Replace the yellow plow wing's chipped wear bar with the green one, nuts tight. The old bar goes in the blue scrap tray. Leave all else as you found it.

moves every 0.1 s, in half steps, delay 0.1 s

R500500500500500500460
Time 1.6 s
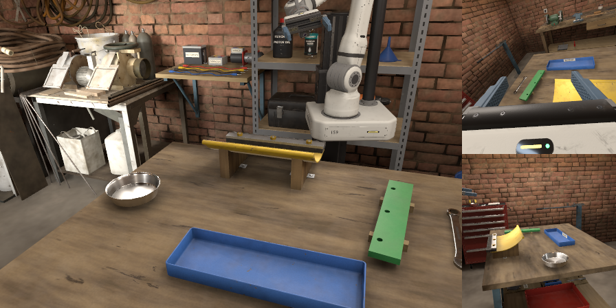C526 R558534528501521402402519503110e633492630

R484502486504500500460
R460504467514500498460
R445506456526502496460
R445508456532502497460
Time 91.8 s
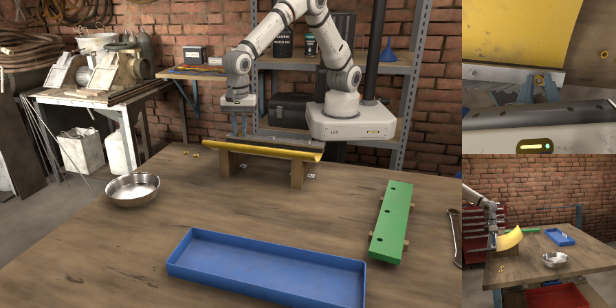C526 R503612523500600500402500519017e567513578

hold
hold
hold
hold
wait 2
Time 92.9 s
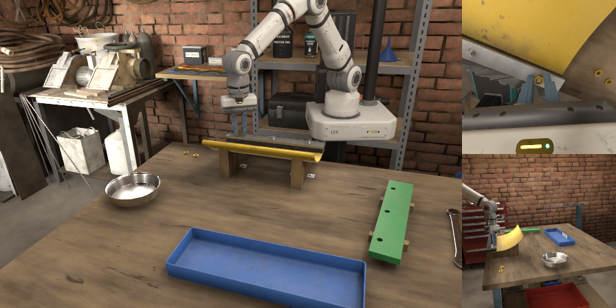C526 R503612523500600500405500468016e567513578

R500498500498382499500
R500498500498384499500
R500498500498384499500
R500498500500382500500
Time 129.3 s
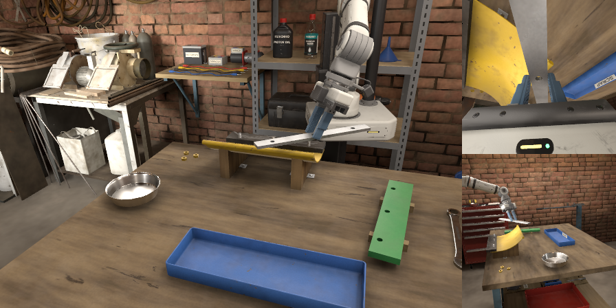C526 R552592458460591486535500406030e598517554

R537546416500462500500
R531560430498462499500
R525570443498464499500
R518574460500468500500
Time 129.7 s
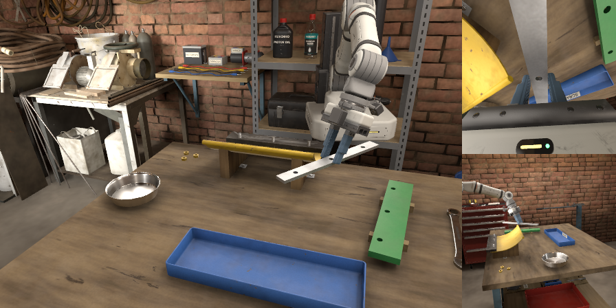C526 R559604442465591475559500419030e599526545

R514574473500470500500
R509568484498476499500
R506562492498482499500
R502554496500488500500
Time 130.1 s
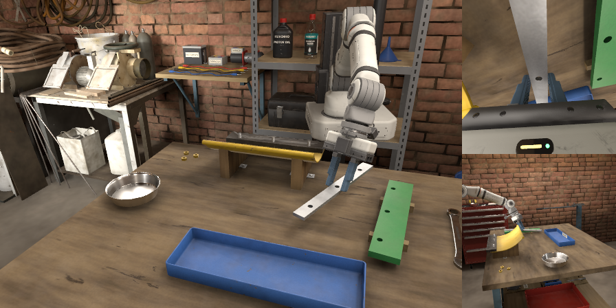C526 R561619438471591469572500431030e597532540

R501548498500492500500
R500540500
R499534502
R499526502
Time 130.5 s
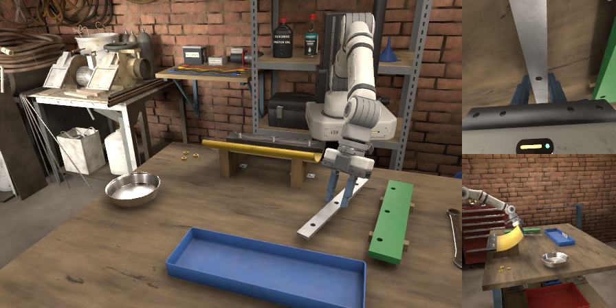C526 R561629437472591468575500433030e597536538

R501518503
R501508503
R501500503
hold
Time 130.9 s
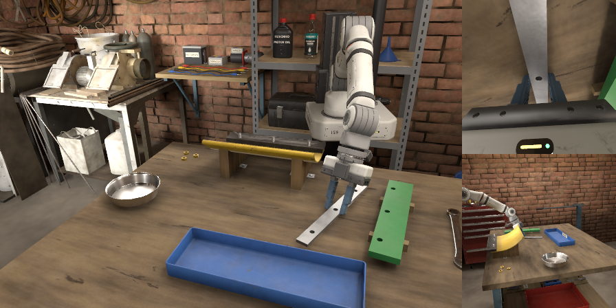C526 R561632437472590468575500433030e596537537

hold
hold
R500500500500500500516
hold
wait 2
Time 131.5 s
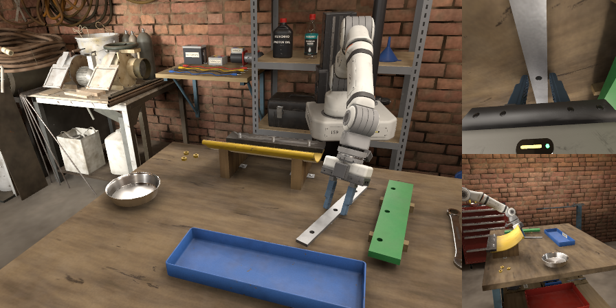C526 R561632437472590468575500433045e596537537

hold
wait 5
R501500503
hold
hold
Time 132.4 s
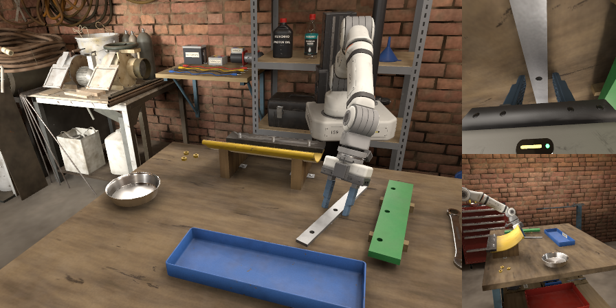C526 R561633437472591468575500433046e596537537

hold
R500464500500500500531
R500428500
R498398504500506500500
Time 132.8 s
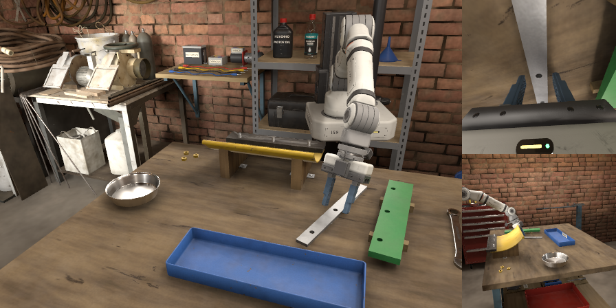C526 R561626437472590468575500433050e597534539

R496394509502514496500
R495392517502524495500
R491392526504532495500
R485396539504534495500
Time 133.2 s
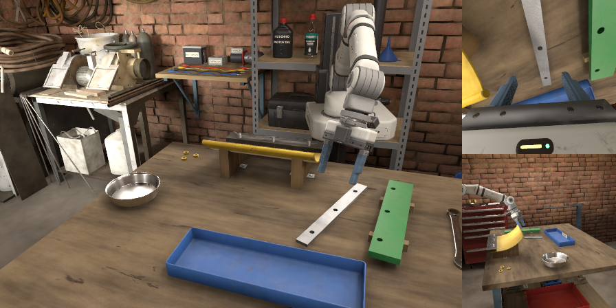C526 R560604441470592474564499423077e598527544

R480402550504536495500
R474414569502536495500
R471428581503536497500
R465450594503536497500
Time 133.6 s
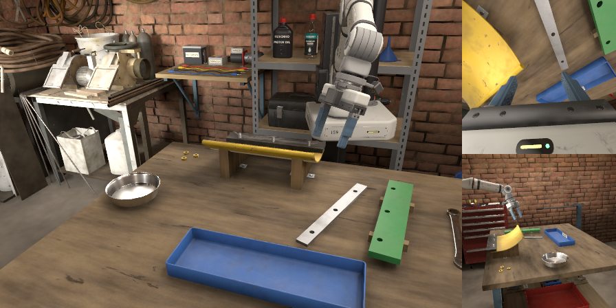C526 R555586454468593484542499409077e598518553

R460468600503536499500
R457484608503536499500
R459492609502536501500
R459498609504536502500
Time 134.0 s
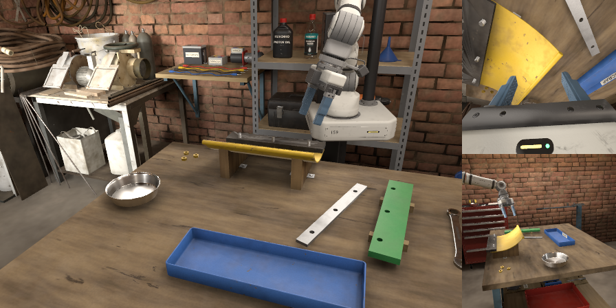C526 R547581475465594493517500402077e597508566

R457502608503536503500
R458510606503536503500
R460518605501534503500
R463530599502534505500
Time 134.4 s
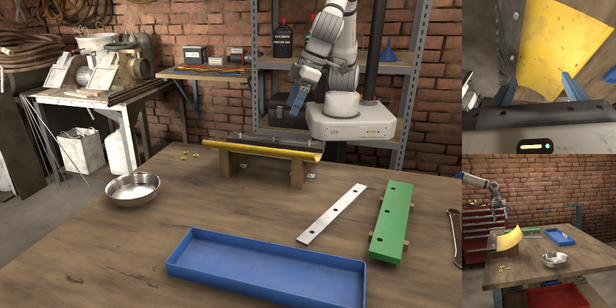C526 R538583497463593504492501400077e596502577

R464544591502534505500
R472560573501532507500
R478570556501528507500
R486572537500520504500
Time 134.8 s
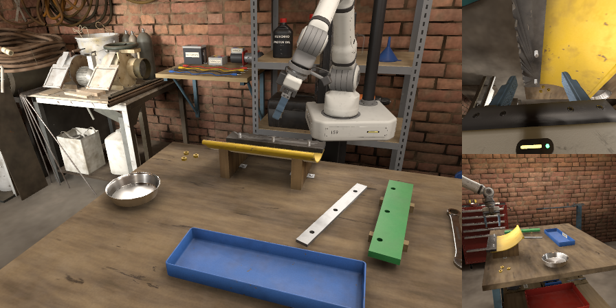C526 R532595513461591513470500405077e594501580

R490570522501514503500
R495566511501508503500
R500560504
R500550500
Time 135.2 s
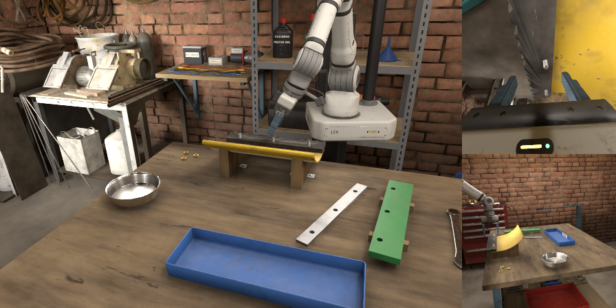C526 R531609516460590516463500407077e591504575

R500542500
R500534500
R500526500
R500514500
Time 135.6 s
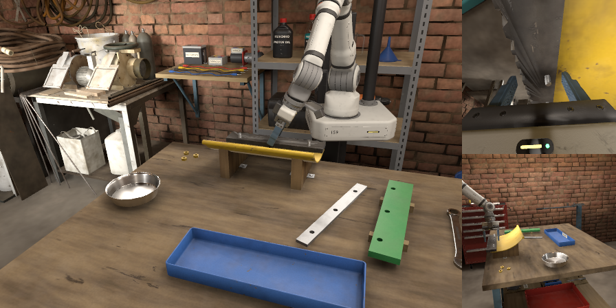C526 R531616516460590516463500407077e590506572

R500506500
R500502500
R500500500500502500467
hold
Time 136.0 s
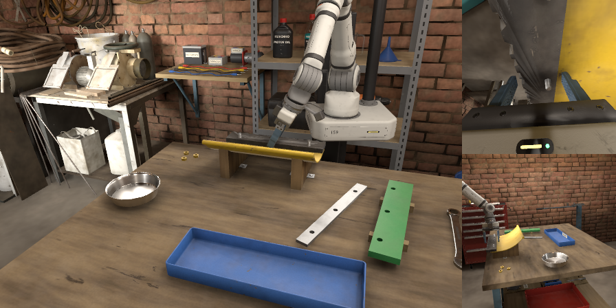C526 R531617516460590516463500407077e589507571

hold
hold
hold
R500500500
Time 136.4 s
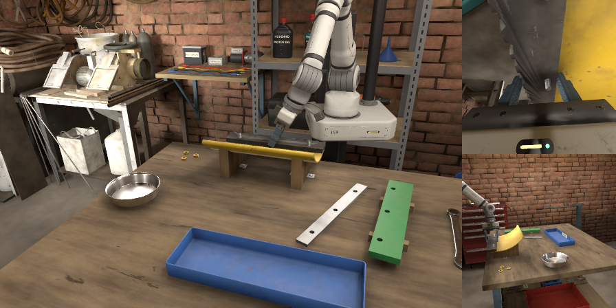C526 R531617516461590516463500407060e589507571

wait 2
R500484500
R500466500
R502444501
R502430501
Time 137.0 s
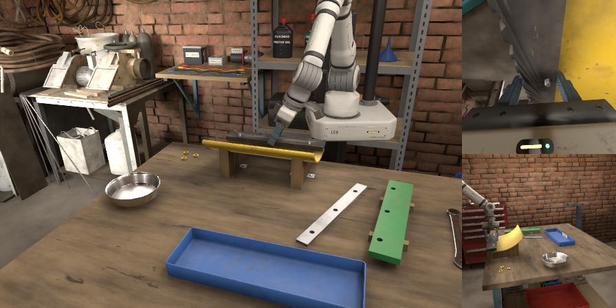C526 R531613516461591516463500407060e590505574

R500418500
R500410500
R499412502
R502424501
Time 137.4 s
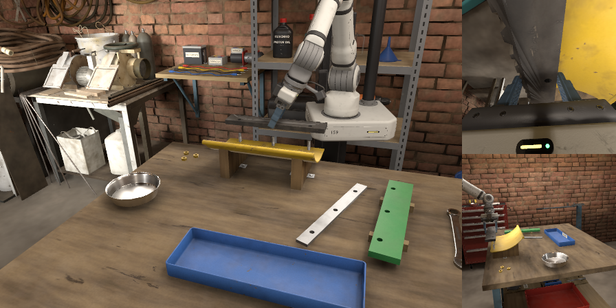C526 R531596516461591516463500407060e594501581

R500454500500500500500
R500482500
hold
hold
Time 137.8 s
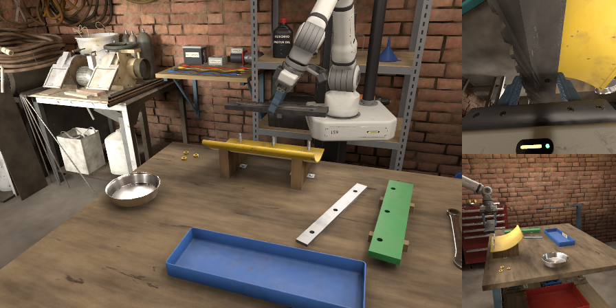C526 R531588516461591516463500407060e595500583

hold
B504500498
B510500494
B518500489
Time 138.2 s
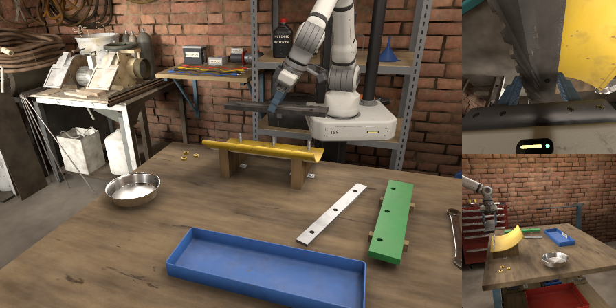C526 R531588515461591516463500407060e595499581

B525499482
B532499476
B538499472
R498500499 B544498468
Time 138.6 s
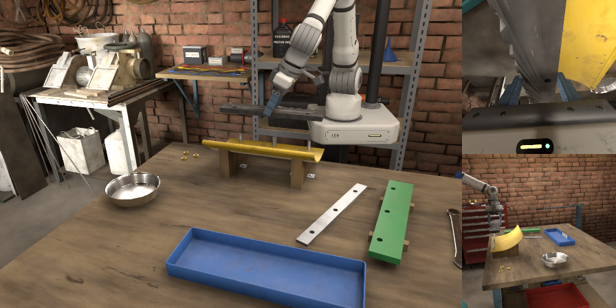C526 R525588506461591517459500409060e592499570

B548497465
B551497463
R500498500 B552496462
B552495463
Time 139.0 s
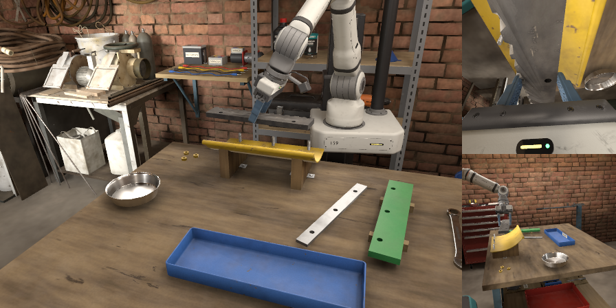C526 R512588493463591521451500413060e585500551

B551495466
B549494472
B547494478
B543493483
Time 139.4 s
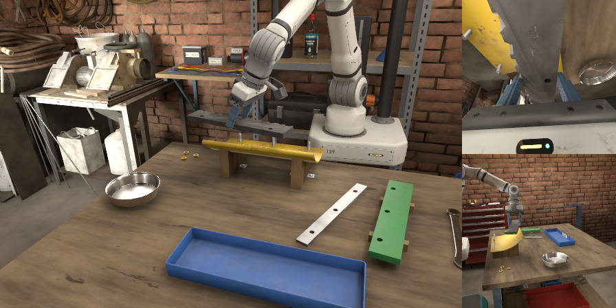C526 R497588484465591524443500418060e575500534

R503498499 B538493489
B532492494
B525492498
B517491503
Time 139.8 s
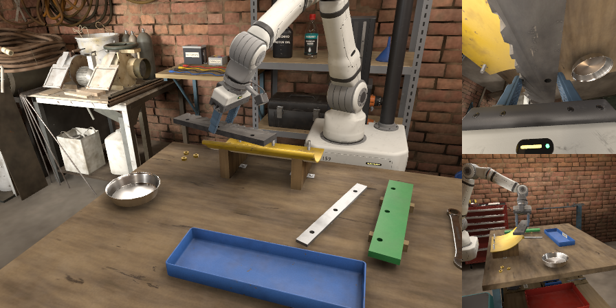C526 R488588477467591526438500422060e569500523

B509491506
hold
hold
hold
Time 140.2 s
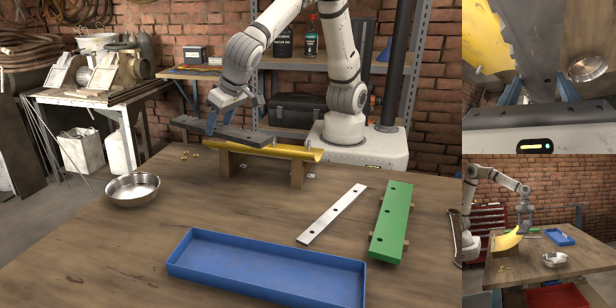C526 R488588474467591526438500421060e568500520

hold
hold
hold
R510498467 B500500500
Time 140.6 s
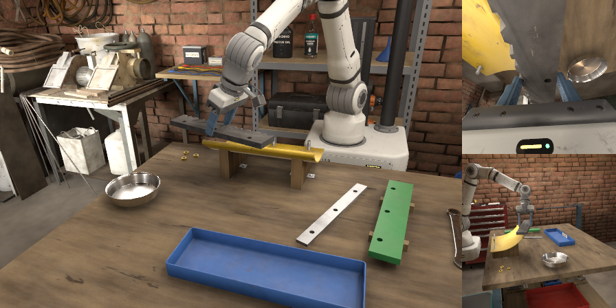C526 R488588474467591526438500421060e568500520

R518498434500498500500
R524500406500494500500
R527500398500490500500
R529496395500490500500
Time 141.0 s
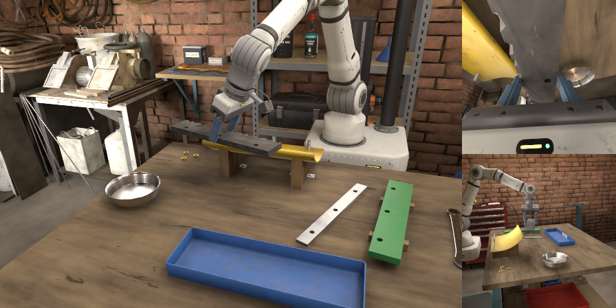C526 R492588458466591525441500419060e567503512

R528498392500490500500
R527498394500490500500
R527498394499488502500
R529498395497488501500
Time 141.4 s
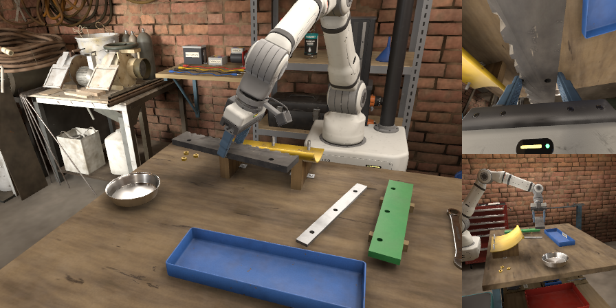C526 R498588436464590523447500415060e566510499

R529500395498490499500
R527500394500490500500
R527502394500488500500
R527510394500488500500
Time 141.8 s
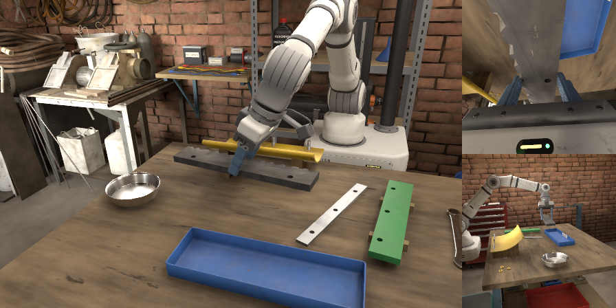C526 R504589413463591520454501411060e566521485

R527522398500490500500
R525540404499490502500
R524556412497490501500
R518572429497490501500
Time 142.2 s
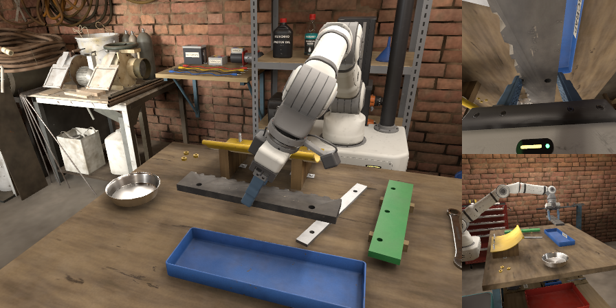C526 R509596393461591517461500408060e566539470

R512586448500490500500
R507588470500492500500
R504576486
R502544496
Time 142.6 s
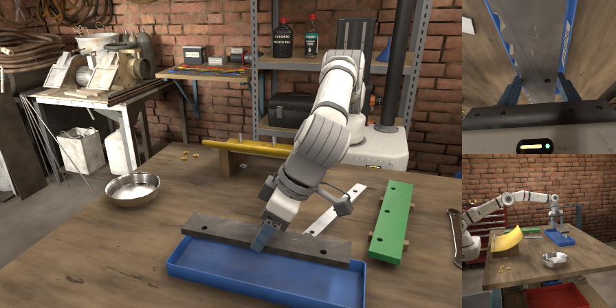C526 R511614386460591515465500406060e566550464

hold
hold
hold
R499498502
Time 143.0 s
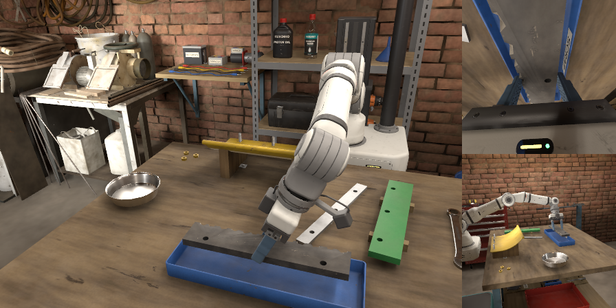C526 R511616386460591515465500406060e566551464

hold
hold
R499496502
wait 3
R501516503
R503536503500502500500
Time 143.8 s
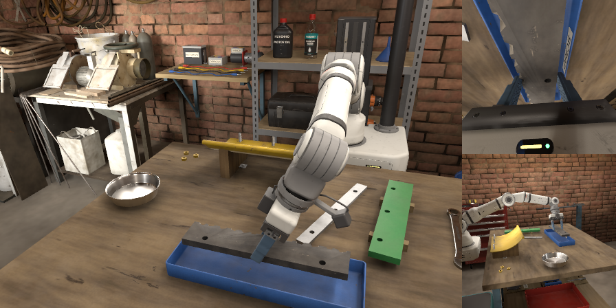C526 R511616386460591515465500406060e566551464

R503546503
R502542501500502500500
R502536501
R500532500
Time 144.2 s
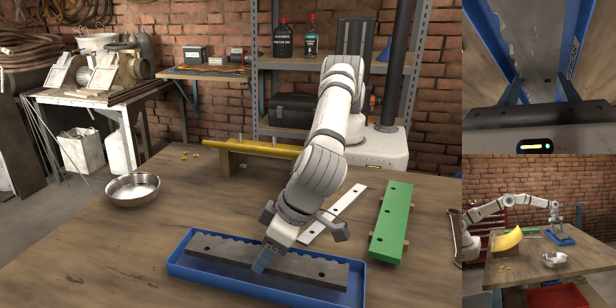C526 R511625386461591515464500407060e566554463

R500524500
R499518502
R499512502
hold
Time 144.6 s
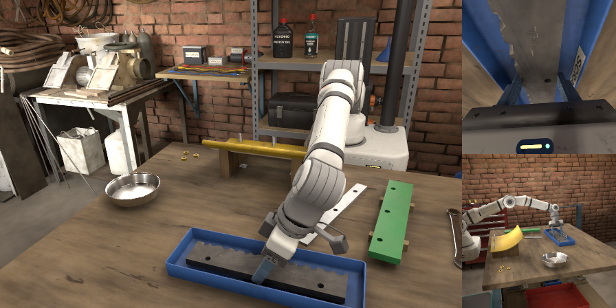C526 R511631386461591515464500407060e565555462

R502500501
hold
hold
hold
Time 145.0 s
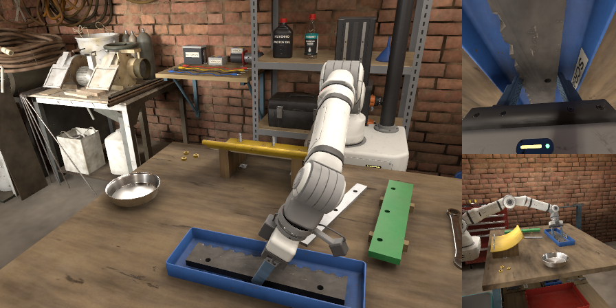C526 R511631386460591516464500407060e566555462

R500500500500502500513
hold
hold
hold
hold
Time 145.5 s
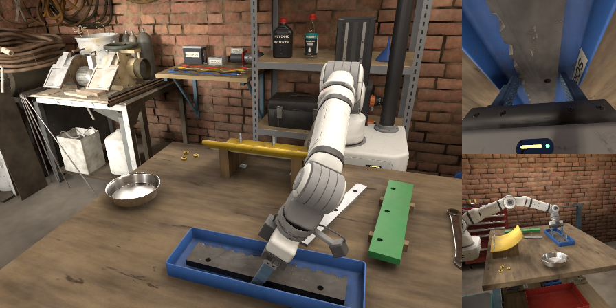C526 R511631386461591516463500407073e565556462

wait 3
R500466500
R500432500500498500507
R502410501499488497500
R502416501500478496500
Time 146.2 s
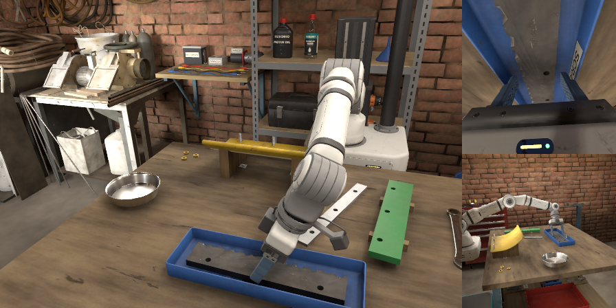C526 R511623386460591515464500407073e566551464

R503426499499470493500
R503438499499466493500
R504444502500462496500
R505446502500462496500
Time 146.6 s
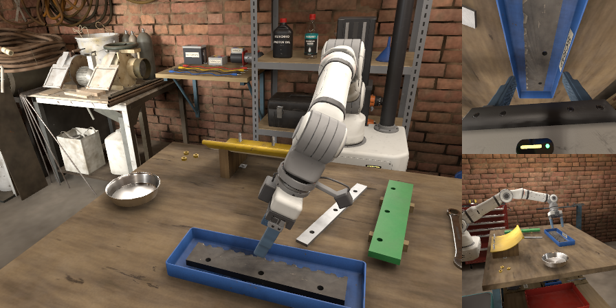C526 R511608386462592506486501401080e567540470

R509446504500462496500
R510446507499462497500
R514446508499462497500
R515448511498464499500
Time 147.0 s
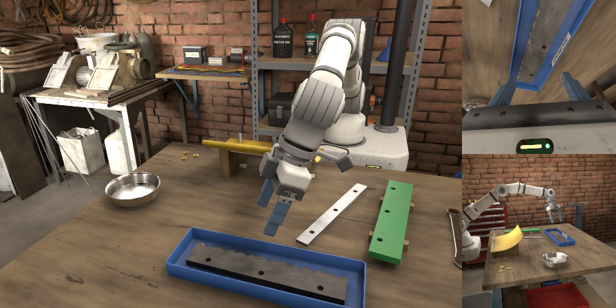C526 R513597387464593495513500401080e569529477

R519454517498464499500
R524460524499462502500
R531470529499462502500
R536484531498462504500
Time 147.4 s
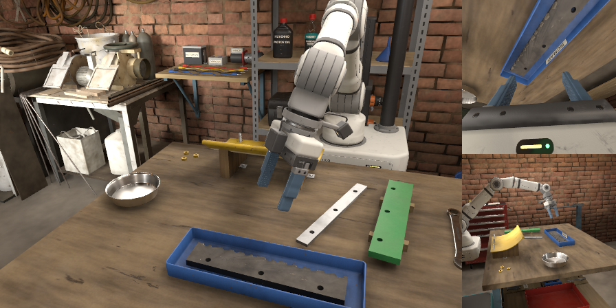C526 R518588391466593485539500408080e572517487

R539496535497464503500
R540502537498464505500
R539514539498468505500
R537524536498474504500
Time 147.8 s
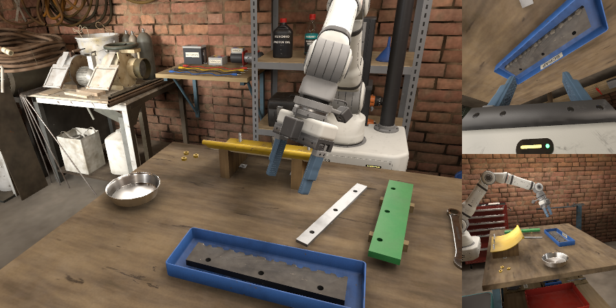C526 R526587398468591474562500421080e578507498

R523520523499486502500
hold
hold
hold
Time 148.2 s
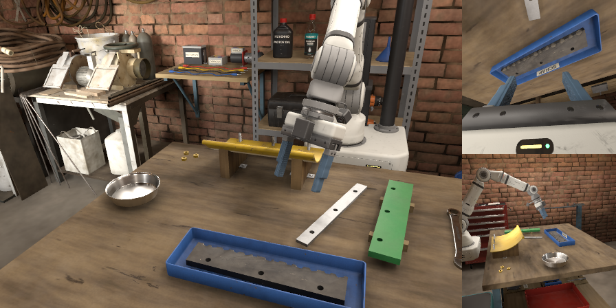C526 R530590402469591471569500427080e579505501

hold
hold
R501500498
hold
hold
